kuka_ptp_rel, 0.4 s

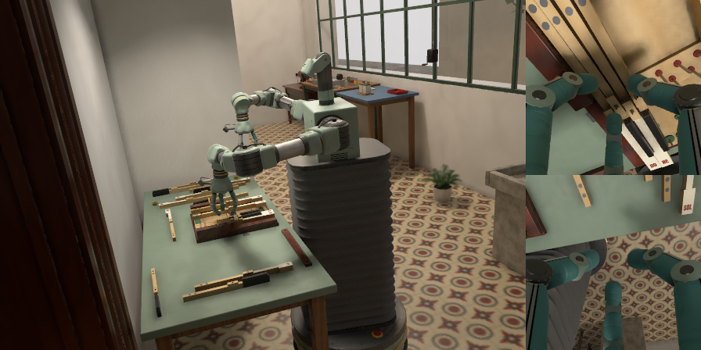R joints 112 69 -98 126 -116 117 -40, 371 -332 220, 0 0 -100, -53 -85 0, 32, tips 0 -24 147, 20 12 147, -21 12 146. L joints 89 28 -96 102 -125 95 -35, 503 93 92, 7 -5 -100, 16 -99 6, 41, tips 0 24 147, 21 -13 147, -33 -18 150. Torso joints 349. Base. Camera 396 1760 771, -4 -95 -31, -99 8 -12

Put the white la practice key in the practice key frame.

R: PTP_REL {A1 -0.06, A2 0.02, A3 -0.05, A4 -0.16, A5 -0.02, A6 -0.05, A7 -0.16}
R: GRIP(31.8)
L: PTP_REL {A1 2.56, A2 12.41, A3 -2.00, A4 2.75, A5 2.77, A6 0.17, A7 -10.13}
L: GRIP(32.7)
L: SET_middle({middle_x 12.4, middle_y 6.1, middle_z -3.7})
